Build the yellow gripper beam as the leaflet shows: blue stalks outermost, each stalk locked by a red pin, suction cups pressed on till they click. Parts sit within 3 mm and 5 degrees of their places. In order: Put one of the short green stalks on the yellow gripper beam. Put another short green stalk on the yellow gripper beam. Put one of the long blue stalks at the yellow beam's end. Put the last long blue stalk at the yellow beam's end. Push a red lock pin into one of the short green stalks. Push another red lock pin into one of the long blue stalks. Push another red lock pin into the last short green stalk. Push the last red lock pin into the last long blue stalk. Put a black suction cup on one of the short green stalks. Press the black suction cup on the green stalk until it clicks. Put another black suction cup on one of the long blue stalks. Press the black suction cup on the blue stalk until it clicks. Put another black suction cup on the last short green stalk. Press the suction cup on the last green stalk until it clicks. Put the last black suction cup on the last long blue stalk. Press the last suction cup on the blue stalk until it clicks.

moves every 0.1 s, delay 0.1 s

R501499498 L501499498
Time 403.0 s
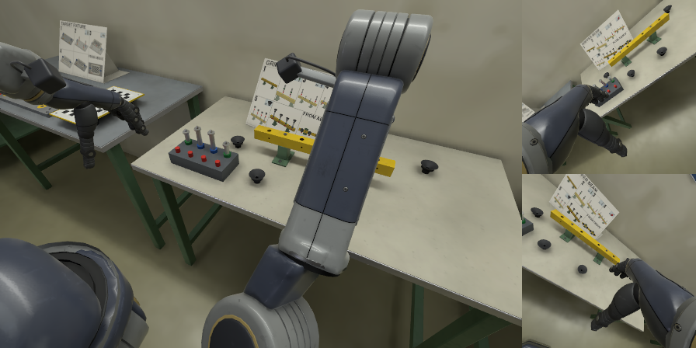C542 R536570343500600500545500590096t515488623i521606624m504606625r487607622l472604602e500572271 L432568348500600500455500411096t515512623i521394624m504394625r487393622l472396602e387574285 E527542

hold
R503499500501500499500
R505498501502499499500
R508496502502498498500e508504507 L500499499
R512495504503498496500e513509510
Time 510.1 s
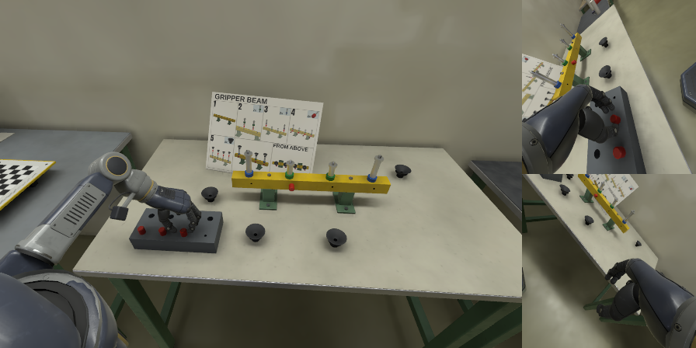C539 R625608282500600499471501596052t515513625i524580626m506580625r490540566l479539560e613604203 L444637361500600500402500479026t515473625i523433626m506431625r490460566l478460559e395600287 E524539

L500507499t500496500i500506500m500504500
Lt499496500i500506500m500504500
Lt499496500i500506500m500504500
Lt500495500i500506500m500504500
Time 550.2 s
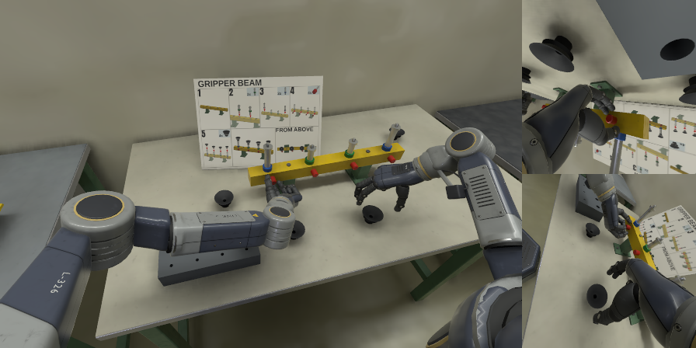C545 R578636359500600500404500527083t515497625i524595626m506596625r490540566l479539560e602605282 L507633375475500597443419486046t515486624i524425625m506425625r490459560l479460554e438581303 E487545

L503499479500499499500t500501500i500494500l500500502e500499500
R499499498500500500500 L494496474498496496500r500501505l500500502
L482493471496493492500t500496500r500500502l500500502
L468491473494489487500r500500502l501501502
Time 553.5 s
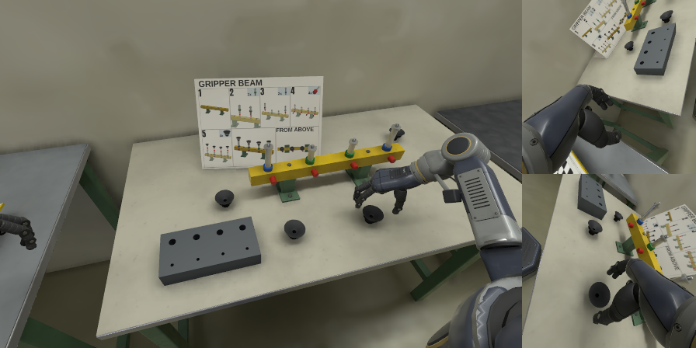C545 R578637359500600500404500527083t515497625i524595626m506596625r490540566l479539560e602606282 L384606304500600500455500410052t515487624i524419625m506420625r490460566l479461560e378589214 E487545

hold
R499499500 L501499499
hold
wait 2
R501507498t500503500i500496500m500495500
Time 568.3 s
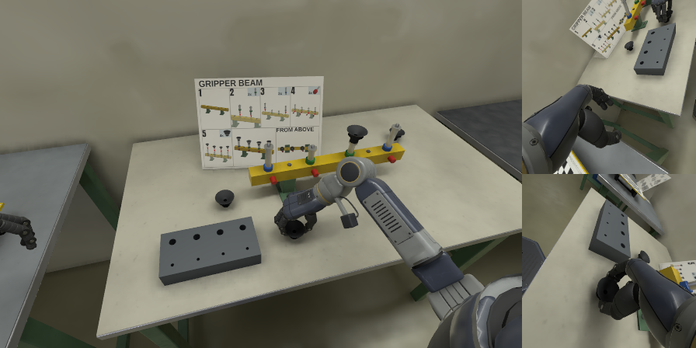C545 R522646346500600500400500501034t515522624i524571625m506571625r490540561l479539556e588617287 L384606304500600500455500410052t515487624i524419625m506420625r490460566l479461560e378588214 E487545

R500486499i499491498r500500497l500500498
R500474500e506488511
R500466503500501500500m500493498r500501498l500501498e507484516
R498463505500502500500e505483519
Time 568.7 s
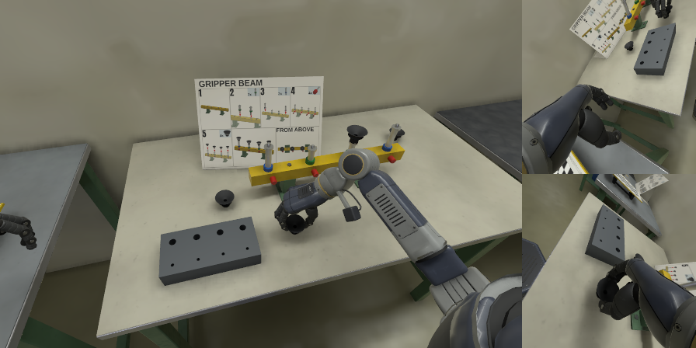C545 R521637347500600500400500502032t515523624i524570625m506570624r491540558l479540554e590612292 L384606304500600500455500410052t515487624i524419625m506420625r490460566l479461560e378589214 E487545

R496461509500504501500e503482521
R494459514501506501500i499493499r499501499l500501498e500479524
R491459521501508501500e497477527
R488461526501511501500t501514498i499492499m500492498r500501499e494475529
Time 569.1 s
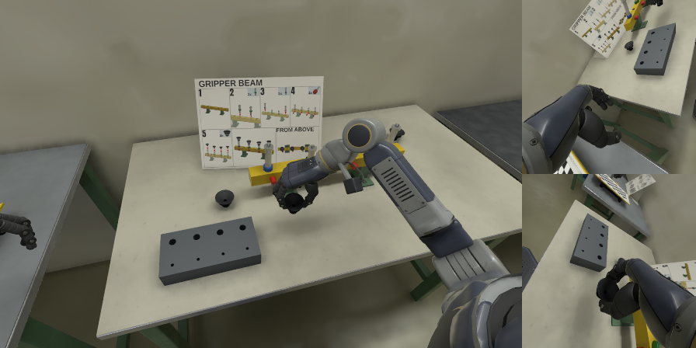C545 R518619353499600501401499511031t515524623i524570625m506569624r490541557l478541551e590603302 L384606304500600500455500410052t515487624i524419625m506420625r490460566l479461560e378588214 E487545

R485463531502513501500e490474529
R484464535502514501500t501514497i499491498r500501499e488472528
R484464536502514501500
R484465535502514501500
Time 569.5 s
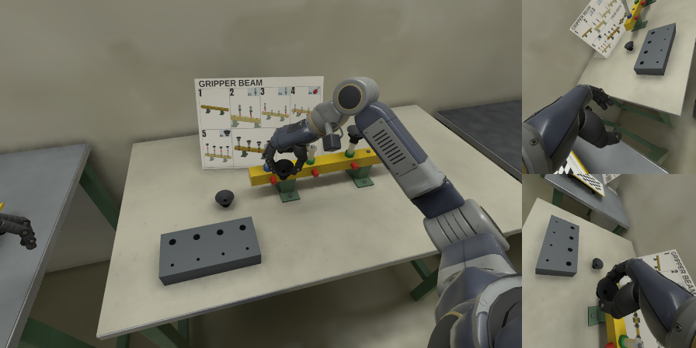C545 R511603368499600503405498531030t515524624i523569625m506569625r490542556l478541551e585591315 L384606304500600500455500410052t515487624i524419625m506420625r490460566l479461560e378588214 E487545

R484466535503514501500
R485470533503514501500
R489485524502511501500
R493500516501507501500
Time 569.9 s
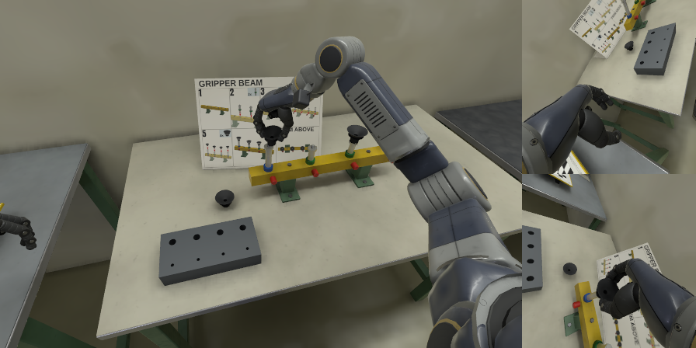C545 R504591382498600506413495549029t515525623i523569625m506569625r490542556l478541551e577581323 L384606304500600500455500410052t515487624i524419625m506420625r490460566l479461560e379588214 E487545

R498505507
R501502501
R502500499501500500500
hold
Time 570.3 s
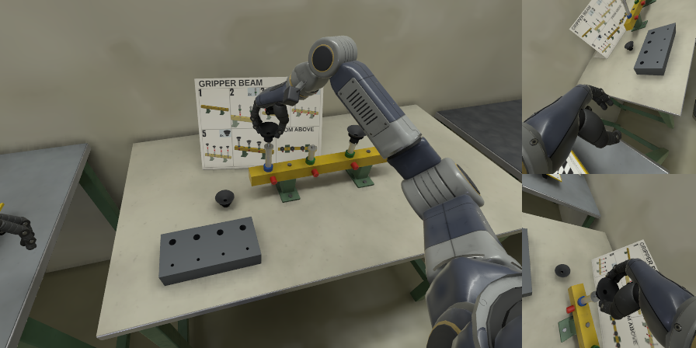C545 R503593384498600507414495551031t515523624i524569625m506569625r490542556l478541551e576581323 L384606304500600500455500410052t515487624i524419625m506420625r490460566l479461560e378588214 E487545

hold
R501502498
R502504498499500500500
R502504499498500500500
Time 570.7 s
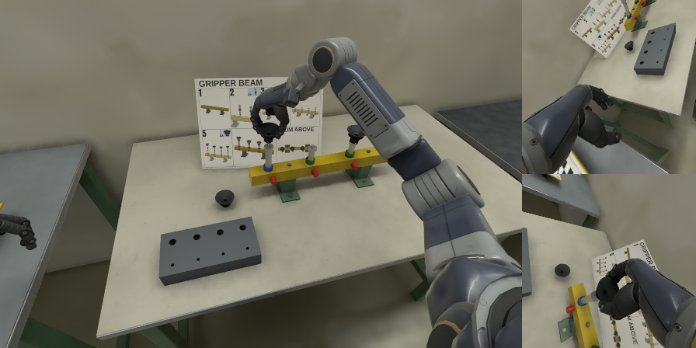C545 R504594384498600506414495551033t515522624i524570625m506569625r490542556l478541551e576582323 L384606304500600500455500410052t515487624i524419625m506420625r490460566l479461560e378588214 E487545

R502504499498500500500
R501504500
R501504501e501499500
R500504501
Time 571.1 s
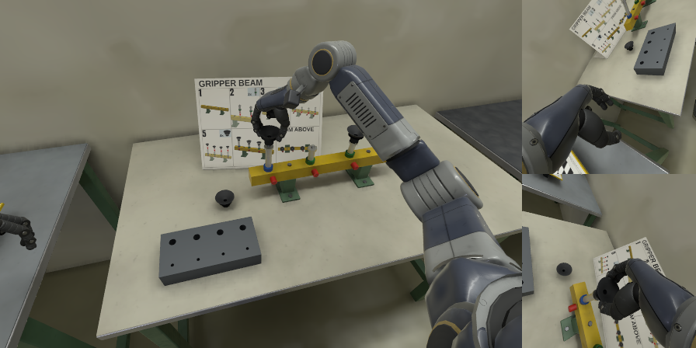C545 R504596385498600504414496551034t514521624i524571625m506569625r490542556l478541551e576582323 L384606304500600500455500410052t515487624i524419625m506420625r490460566l479461560e378588214 E487545

R501504500
R501504499
R501504498
R501503498
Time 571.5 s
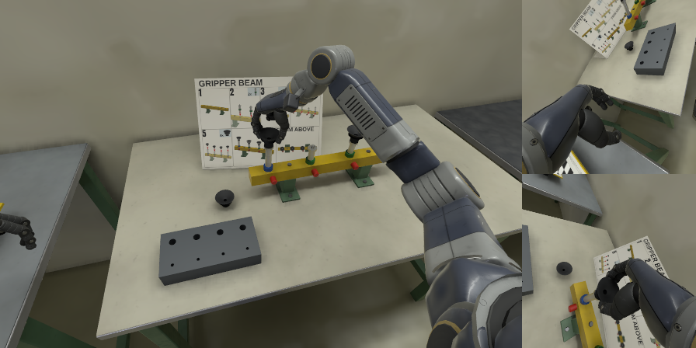C545 R504598385498600504414496551034t514521624i524571625m506569625r490542556l478541551e576583322 L384606304500600500455500410052t515487624i524419625m506420625r490460566l479461560e378588214 E487545

R501499499
hold
hold
Rt503518497r500501500
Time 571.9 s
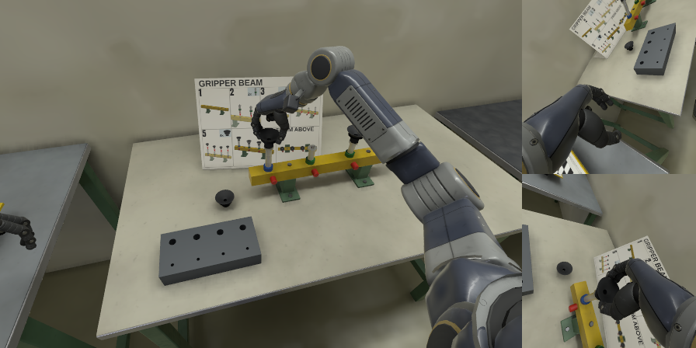C545 R504598385498600504414496551034t514521624i524571625m506569625r490542556l478541551e576583322 L384606304500600500455500410052t515487624i524419625m506420625r490460566l479461560e378588214 E487545

hold
hold
Rt502517497i499491499m500493498
Rt501508499i499496500m500497499
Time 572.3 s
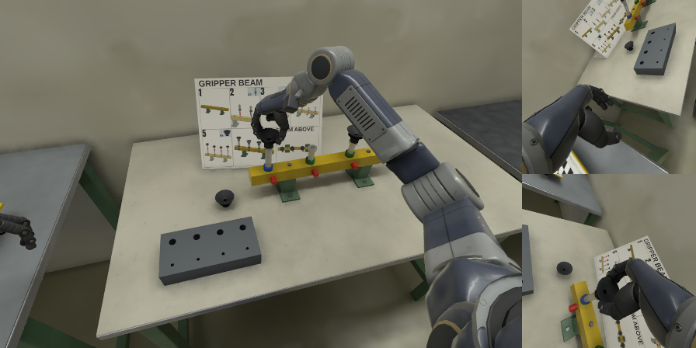C545 R504598385498600504414496551035t515520624i524571625m506569625r490543556l478541551e576583322 L384606304500600500455500410052t515487624i524419625m506420625r490460566l479461560e378588214 E487545

Rt499500500i500499500m500501500
Rt500498500i500501500m500501500
Rt500498500i500502500m500503500
Rt500497500i500503500m500504500
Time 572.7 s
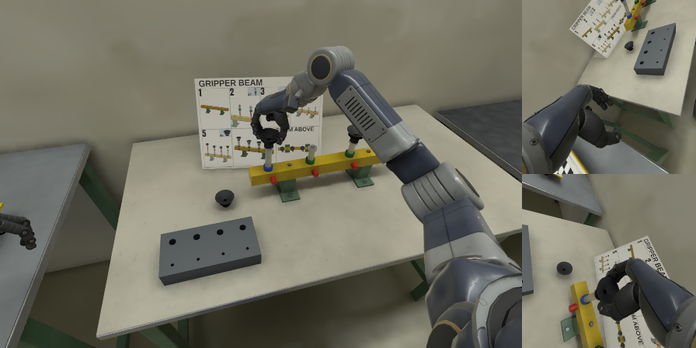C545 R504598385498600504414496551040t515517624i524574626m506571625r490543556l478541551e576583322 L384606304500600500455500410052t515487624i524419625m506420625r490460566l479461560e378588214 E487545

Rt500492500i499509500m500512500r500498502l500499501
Rt500487500i499513500m500515500r500497504l500499503
Rt500491500r500498506l501497504
R501500499t500496500r500499505l501499505
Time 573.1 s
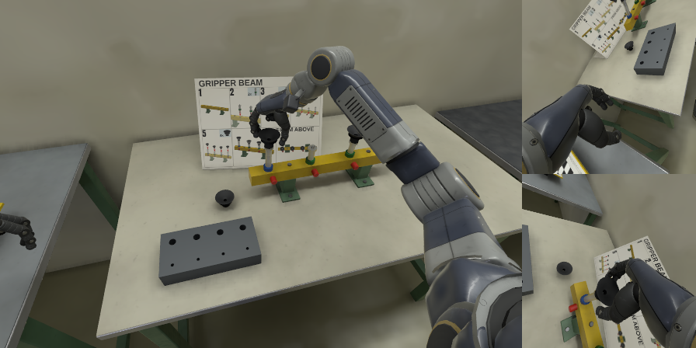C545 R504598385498600504414496551062t515508624i524585626m506585625r490540559l478540553e576583322 L384606304500600500455500410052t515487624i524419625m506420625r490460566l479461560e378588214 E487545

hold
R501495499r500500502l500500502
R500487499499500500500r500500502l500500502
R501482498498500499500r500500502
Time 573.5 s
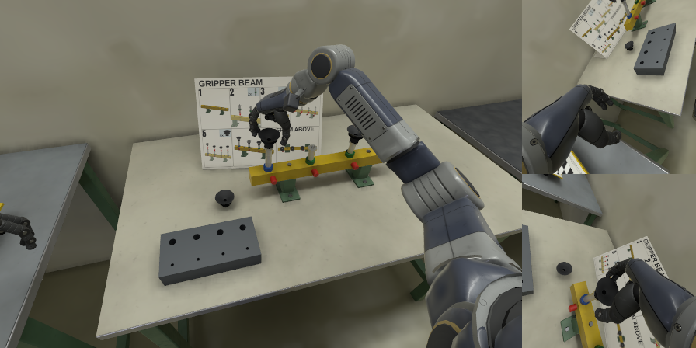C545 R504595385498600504414497551066t515506624i523587626m506587625r490540564l479539558e576581323 L384606304500600500455500410052t515487624i524419625m506420625r490460566l479461560e378588214 E487545

R504480496498500499500r500500502l500500502
R510485492498500500500
R518493488
R520502488499500499500
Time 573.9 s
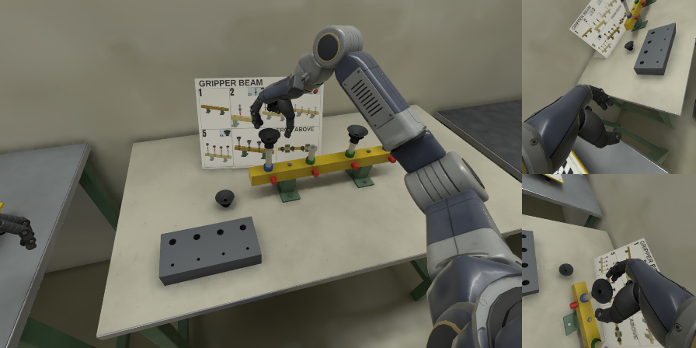C545 R508589382499600501414499551066t515506624i523587626m506588625r490540566l478539560e578579323 L384606304500600500455500410052t515487624i524419625m506420625r490460566l479461560e379588214 E487545

R516510491
R509514494
R504513497
R501510499
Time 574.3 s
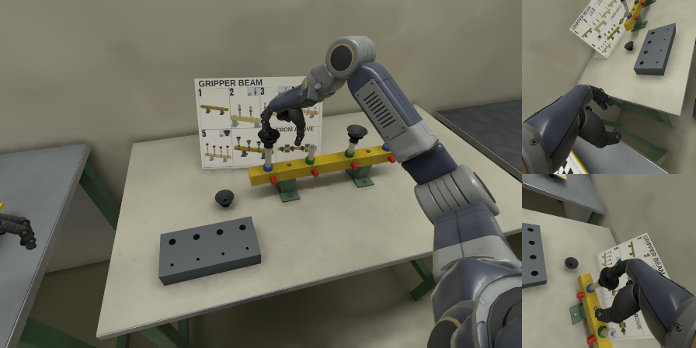C545 R512594379500600501414500551067t515506624i523587626m506588625r490540566l478539560e581583320 L384606304500600500455500410052t515487624i524419625m506420625r490460566l479461560e378588214 E487545

R501508499
R501508499e501501499
R501510500i501500500
R501513500
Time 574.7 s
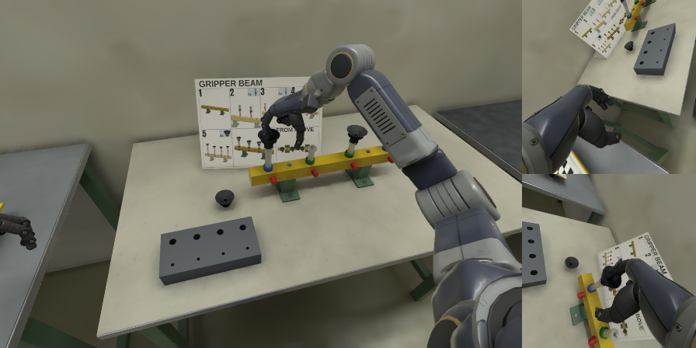C545 R512596380498600502414498551066t515506624i523587625m506587625r490540566l478539560e582584320 L384606305500600500455500410052t515487624i524419625m506420625r490460566l479461560e378589215 E487545

R502516500
R502516500m500501502
hold
hold
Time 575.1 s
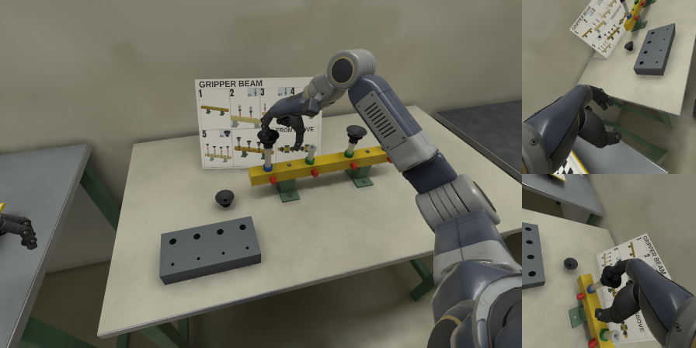C544 R511597381496600503414495551066t515506624i523587625m507587624r490540566l478539560e582586320 L384606305500600500455500410052t515487624i524419625m506420625r490460566l479461560e378589215 E487545

R502503500t500496500i502505500m500506502
R501490500t500492500i502511500m500512502
R499477500497500497500i502511500m499512501
R496469497i500505500m499506500
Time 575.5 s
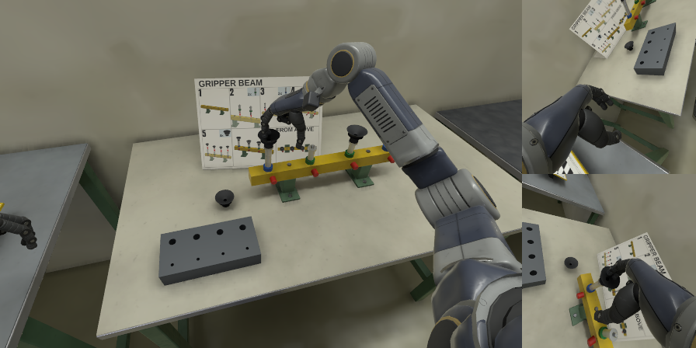C545 R512592380499600500414499551083t515499624i525597625m506598626r490540566l478539560e581581320 L384606304500600500455500410052t515487624i524419625m506420625r490460566l479461560e378588214 E487545

R484479494500503499500i499499500m500499499
R471497493500506500500e487493508
R464515494500506500500i499498500m500498499
R463526495500507500500m500499500
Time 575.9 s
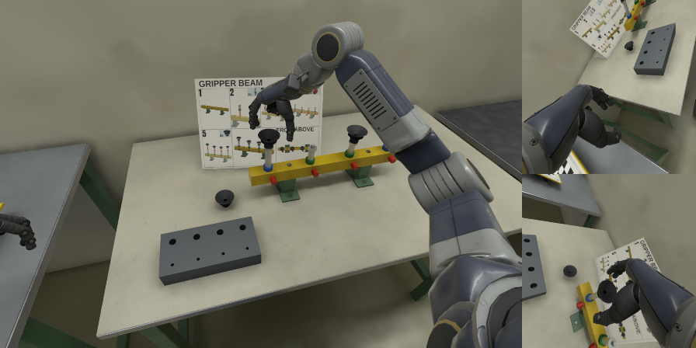C545 R501590378500600500418500557083t515498624i524596625m506597625r490540566l478539560e576578324 L384606304500600500455500410052t515487624i524419625m506420625r490460566l479461560e378588214 E487545

R463531494500507500500
R464532493500507500500
R465532493500507500500e481512502
R467532493501506501500e481513501
